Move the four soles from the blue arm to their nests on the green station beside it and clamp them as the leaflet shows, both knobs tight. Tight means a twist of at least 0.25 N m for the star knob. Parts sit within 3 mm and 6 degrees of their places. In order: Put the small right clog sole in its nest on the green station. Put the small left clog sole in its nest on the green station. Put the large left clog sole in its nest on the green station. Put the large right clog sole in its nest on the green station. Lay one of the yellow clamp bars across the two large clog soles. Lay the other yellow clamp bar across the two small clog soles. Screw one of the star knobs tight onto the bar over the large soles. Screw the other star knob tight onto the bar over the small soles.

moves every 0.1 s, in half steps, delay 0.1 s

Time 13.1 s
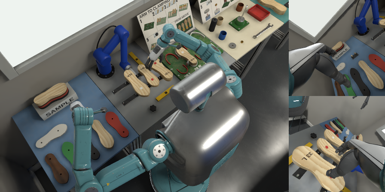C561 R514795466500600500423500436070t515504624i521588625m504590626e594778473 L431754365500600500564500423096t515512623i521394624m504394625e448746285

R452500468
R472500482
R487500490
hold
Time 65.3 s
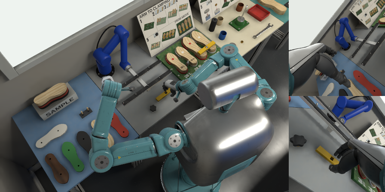C561 R536824437498600502435497576034t515523624i521571625m504573625e613761458 L461754397500600500542500409096t515512623i521394624m504394625e457746315

R479522520
R488532513t500498500
R495532505
R498526500e497510496
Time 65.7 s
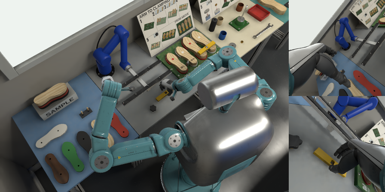C561 R533829441498600502435497576037t515521624i521572626m504573625e612764457 L461754397500600500542500409096t515512623i521394624m504394625e457746315

R500520498
R500514500
R502510500
hold
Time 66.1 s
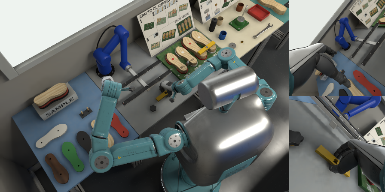C561 R533833441498600503435497576037t515521624i521572626m504573625e612766456 L461754397500600500542500409096t515512623i521394624m504394625e457745315

R500500500
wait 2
Rt500504500i500494500m500495500
hold
Rt500504500i500494500m500495500
Rt500503500i500494500m500495500
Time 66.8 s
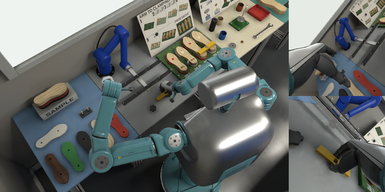C561 R533833441498600503435497576030t515524624i521568626m504569625e612766456 L461754397500600500542500409096t515512623i521394624m504394625e457745315

Rt500503500i500494500m500495500
Rt500503500i500499499m500495500
Rt500499500i500500499m500498500
Rt500506499i500493498m500499499
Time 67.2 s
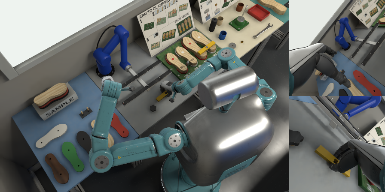C561 R533833441498600503435496576024t515526624i521564626m504564626e612766456 L461754397500600500542500409096t515512623i521394624m504394625e457745315

Rt501513497i499488497m501497498
Rt501519495i499486497m501495498
Ri499488496
Rt502519495i500487496m500495498
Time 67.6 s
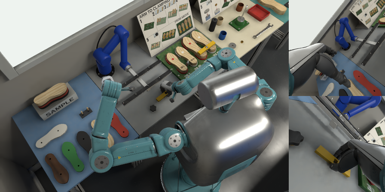C561 R533833441498600503435496576021t515526624i521562626m505563625e612766456 L461754397500600500542500409096t515512623i521394624m504394625e457745315

hold
hold
R500484500
R502466498
R514452484
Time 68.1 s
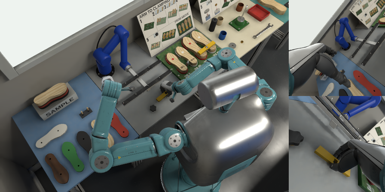C561 R533832441498600502435497576021t515526624i522562626m504563625e612766457 L461754397500600500542500409096t515512623i521394624m504394625e457745315

R530446473e509468509
R539430497e528454516
R541414529e550442520
R538406553e564436520
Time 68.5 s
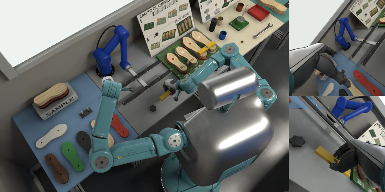C561 R538820438497600503435496576021t515526624i522562626m504563625e615759459 L461754396500600500542500409096t515512623i521394624m504394625e457746315

R538408563
R542434580500502498500
R549464593
R556486604
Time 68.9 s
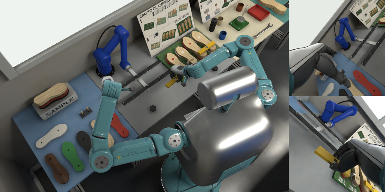C561 R547803451498600503435496576021t515526624i522562626m504563625e630748462 L461754397500600500542500409096t515512623i521394624m504394625e457746315

R557496606e591498499
R557506606500502500500e581500494
R554514603e567508492
R549526591e553516493
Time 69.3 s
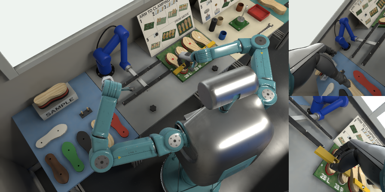C561 R559801473498600503436497576021t515526624i522562626m504563625e649747462 L461754397500600500542500409096t515512623i521394624m504394625e457745315

R543536576e541520493
R530536554e525518495
R518532534t503519495e512514498
R508522517
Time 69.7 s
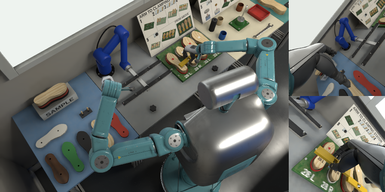C561 R568808489498600502436497577021t515526624i522562626m504563625e658751460 L461754397500600500542500409096t515512623i521394624m504394625e457745315

R503512506
hold
hold
hold
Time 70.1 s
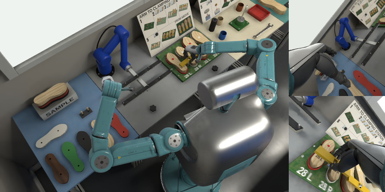C561 R570812491498600503436497577021t516527624i522562626m504563625e658753460 L461754397500600500542500409096t515512623i521394624m504394625e457745315

hold
hold
hold
R498498500
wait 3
R500506500500502502500
R500514502498504502500
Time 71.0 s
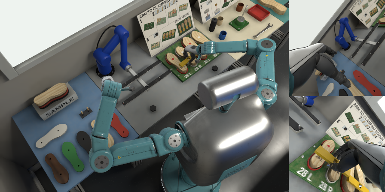C561 R569811491498600503436497577021t516527624i522562626m504563625e658753460 L461754397500600500542500409096t515512623i521394624m504394625e457745315

R500522502498504502500
R500524502
R500524500500500502500
R500522500
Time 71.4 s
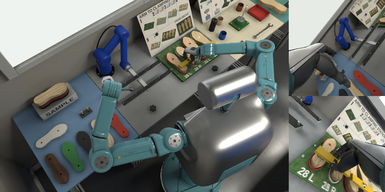C561 R569816491497600502438497578021t516527624i522562626m504563625e658755460 L461754397500600500542500409096t515512623i521394624m504394625e457745315

R500518502
R500512500t503519494m500496499
R500508500
R500506500
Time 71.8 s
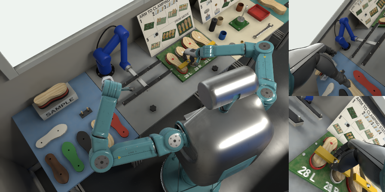C561 R569820492496600502438496578021t516527624i522562626m504563625e657757460 L461754397500600500542500409096t515512623i521394624m504394625e457745315

hold
hold
hold
R500502500t501510498i499493498m500498499
Rt500499500i500499500m500499500
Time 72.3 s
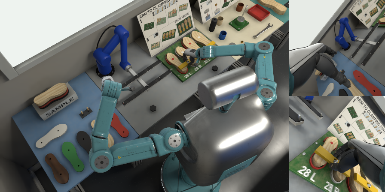C561 R569820492496600502438496578021t516527624i522562626m504563625e657758460 L461754397500600500542500409096t515512623i521394624m504394625e457745315

Ri500501500m500501500
Rt500499500i500502500m500502500
Rt500499500i500502500m500503500
R500496500t500498500i500503500m500503500
R500478500t500492500i500510500m500508500
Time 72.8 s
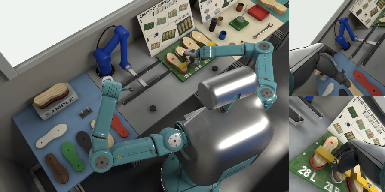C561 R569821492496600502438496578027t516524625i522565626m504566625e657758460 L461754397500600500542500409096t515512623i521394624m504394625e457745315

R502458500500498500500t500488500i500515499m500513500
R518448498500484500500t500487500i499515499m500515500
R537452497498466498500t500493500e550466486
R559472497498448498500e565474478
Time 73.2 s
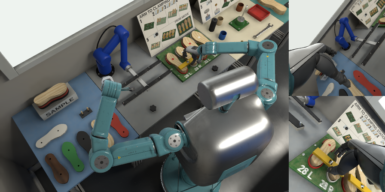C561 R572812491496600501432497573054t516512625i521580625m504580625e660755460 L461754397500600500542500409096t515512623i521394624m504394625e457745315

R571494495498438498500
R573510495500432500500
R567518496500432500500
R565522498500430498500
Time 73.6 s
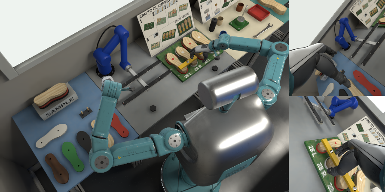C561 R586811490498600500406498535058t516510625i521583625m504583625e674752454 L461754397500600500542500409096t515512623i521394624m504394625e457745315

R567522496500426498500
R571522495500424498500
R571524493500424498500
R569528495500430498500
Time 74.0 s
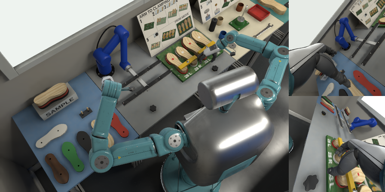C561 R601815489499600500401499483058t516510625i521583625m504583625e678757451 L461754397500600500542500409096t515512623i521394624m504394625e457745315

R565530494500438498500e489510507
R555528495500450498500e491504505
R545524496500464498500
R531518498500478498500
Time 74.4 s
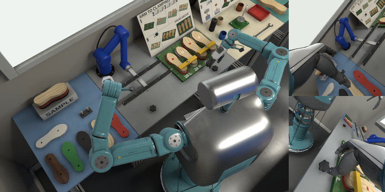C561 R613821487499600500417499445058t516510625i521583625m504583625e677759452 L461754397500600500542500409096t515512623i521394624m504394625e457746315

R516510500500488498500
R506504501
hold
hold
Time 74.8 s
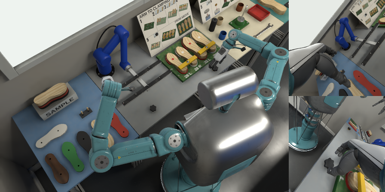C561 R616823487500600500421500438058t516510625i521583625m504583625e677760452 L461754397500600500542500409096t515512623i521394624m504394625e457746315

hold
R502514500t499502500i500498500m500499500
R502526500500500498500t499506500i500495500m500495500
R500532500i500495500
R500530502t500505500i500495500m500495500
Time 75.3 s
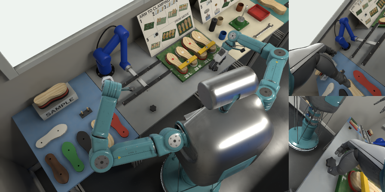C561 R617826487500600500421500438052t515514625i521580625m504581625e676761452 L461754397500600500542500409096t515512623i521394624m504394625e457746315

R500526500t500504500i500495500m500495500
R500518500t500504500i500496500m500495500
R500510500t500504500i500496500m500495500
Rt500504500i500496500m500495500
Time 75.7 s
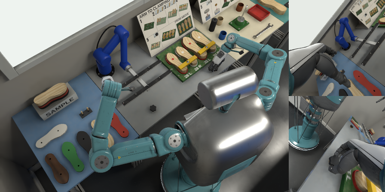C561 R617831487500600500421500438041t515519625i521574625m504574625e675764452 L461754397500600500542500409096t515512623i521394624m504394625e457746315

Rt500505500i500496500m500495500
Rt500500499i500501500m500495500
Rt501511498i500494499m500497499
Rt502523494i500487497m500494497
Rt502528492i500484496m500492497
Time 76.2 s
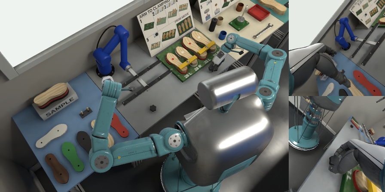C561 R617831487500600500421500438036t515520624i521572625m504570626e675764452 L461754397500600500542500409096t515512623i521394624m504394625e457746315

Ri499484496m500491497
Rt502527492i499482495m500489497
hold
Rt503528491i499482495m501489496
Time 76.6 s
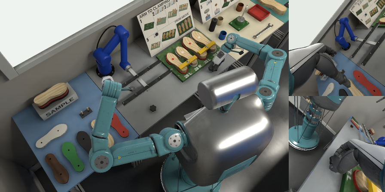C561 R617831487501600500421500438033t515523624i521571625m504571625e675764452 L461754397500600500542500409096t515512623i521394624m504394625e457746315

R500490500t503529491i499482495
R500474500t503530490m501489496
R497460508500506500500i499481494
R492452519500518500500t503531490
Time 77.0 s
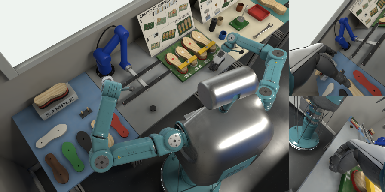C561 R617829487501600500421500438033t515523624i521570625m504570625e676763452 L461754397500600500542500409096t515512623i521394624m504394625e457746315

R485450536500536500500
R477456554500554500500e500478502
R474462565500566500500e498478502
R473466567500572500500e500482500
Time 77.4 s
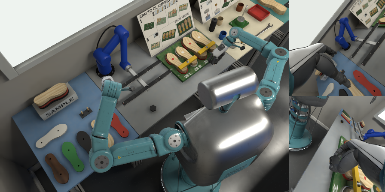C561 R614819494501600500409501460033t515523624i521570625m504570625e676759452 L461754397500600500542500409096t515512623i521394624m504394625e457746315

R474468565502574500500e500482502
R474468565502574500500
R474466563502570500500
R474468559502562500500
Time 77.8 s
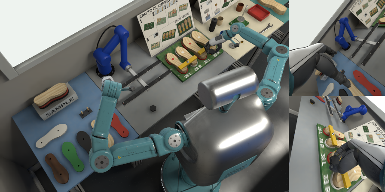C561 R609812509501600499401501512033t515523624i521570625m504570625e675755453 L461754397500600500542500409096t515512623i521394624m504394625e457746315

R479478552502550500500
R483494540502536500500
R491504525502522500500
R497506512
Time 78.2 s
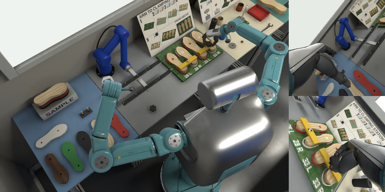C561 R604808520501600499412501548033t515523624i521570625m504570625e671752455 L461754397500600500542500409096t515512623i521394624m504394625e457746315

R500506504500502500500
hold
hold
hold
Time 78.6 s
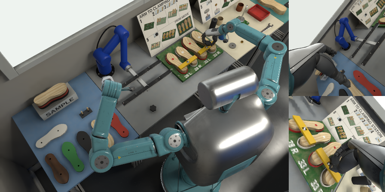C561 R604809521500600500414501551033t515523624i521570625m504570625e670753456 L461754397500600500542500409096t515512623i521394624m504394625e457746315

R500508498
R502516498
R502518500
R500516500
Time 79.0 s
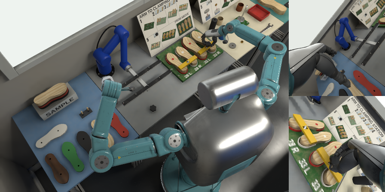C561 R604811521501600500414501551033t515523624i521570625m504570625e670753456 L461754397500600500542500409096t515512623i521394624m504394625e457746315

R498512500
R500508500500502500500e500496500
R500504500500514502500e504486499
R500500500500528500500
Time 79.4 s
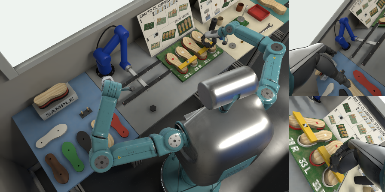C561 R604813521500600500415500553033t515523624i521570625m504570625e670754456 L461754397500600500542500409096t515512623i521394624m504394625e457746315

R500502500500542500500
R500502500500552500500
R500500500500560500500
R500500500500564500500
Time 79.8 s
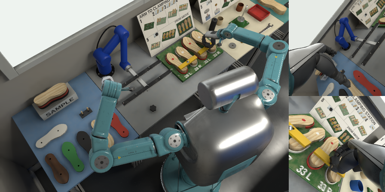C561 R604813521500600500436500577033t515523624i521570625m504570625e672750455 L461754397500600500542500409096t515512623i521394624m504394625e457745315

R500502500500566500500
R500500500500568500500
R502500500498568500500
R502502500500566500500
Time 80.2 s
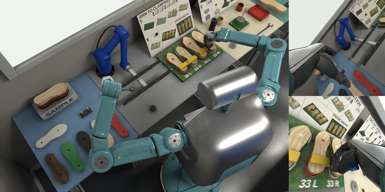C561 R604813521500600500479500598033t515523624i521570625m504571625e669748456 L461754397500600500542500409096t515512623i521394624m504394625e457745315

R502500500500558500500e458494515
R502500500500546500500
R502500500500528500500
hold
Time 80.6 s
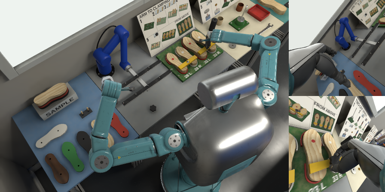C561 R604813522500600500517500599033t515523624i521570625m504570625e661747459 L461754397500600500542500409096t515512623i521394624m504394625e457745315

hold
hold
R504502500498500500500t501516496i500490498m500494498
R506502501t499500500i500499500m500499500
Rt500499500i500501500m500501500
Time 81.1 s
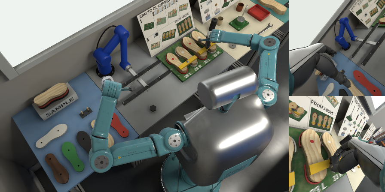C561 R604813522500600500519500598033t515523624i521570625m504570625e660747459 L461754397500600500542500409096t515512623i521394624m504394625e457745315

R506502503t500499500i499502500m500502500
R505504507t500499500i499502500m500503500
R500506514t499499500i500502500m500503500
R482504528500494500500t499494499i500508500m500508500
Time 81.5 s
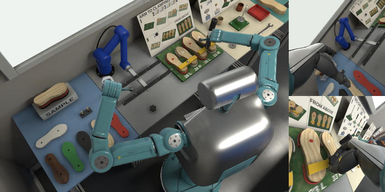C561 R605814522500600500519501598040t516518625i521573625m504573625e661747459 L461754397500600500542500409096t515512623i521394624m504394625e457745315

R471502541500490500500t499493499i500510500m500509500
R478502550500488500500i500507500
R496500550500488500500t501503500
R519500545502490500500t499507500
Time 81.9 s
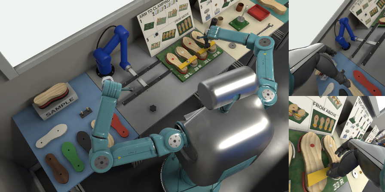C561 R601814529500600499514501599063t516504624i521582625m504582625e654749461 L461754396500600500542500409096t515512623i521394624m504394625e457745315

R536500533502490500500t495509500
R547502510502488500500t491510500
R550504488500486500500t486506500e552490488
R536506466500486500500t483498500e554492487
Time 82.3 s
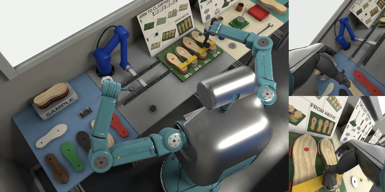C561 R604814535499600500507500600051t527517624i521582625m504583625e655750461 L460754397500600500542500409096t515512623i521394624m504394625e457745315

R512510451500486500500t485488501
R484506454500486500500t492485501
R466500466500486500500t498488500
R456500484500488500500t503492500
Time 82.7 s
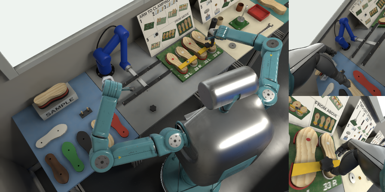C561 R608815528500600500499500600053t507515624i521582625m504583625e664749458 L461754397500600500541500409096t515512623i521394624m504394625e457746315

R453500504500488500500t506496500
R463500526500488500500t508500501
R477500539500488502500t509505501
R498500548500490502500t506510501
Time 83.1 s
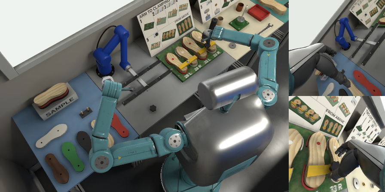C561 R600815527500600499490501599067t510500624i521582625m504583625e659750460 L461754396500600500542500409096t515512623i521394624m504394625e457746315

R519502545502490500500t501513500
R539502527502488498500t495514500
R550502506500488498500t492511500e535496490
R548504484500488498500t489504500e548490486
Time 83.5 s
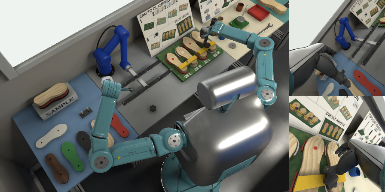C561 R600814534499600499482501598055t528512624i521582625m504583625e657751461 L461754396500600500542500409096t515512623i521394624m504394625e457746315

R535506464500486500500t487494501
R510508451500486500500t487486501
R484506450500488500500t493481502
R460502467500488500500t499483501
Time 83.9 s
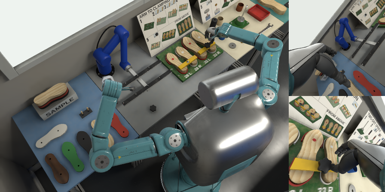C561 R607815529500600499475501597044t510523623i521582625m504583625e666750458 L462754397500600500541500409096t515512623i521394624m504394625e457745315

R451500488500488500500t505489500
R452500510500488502500t508495500
R462498528500488502500t510502501
R481498542500490500500t507507501
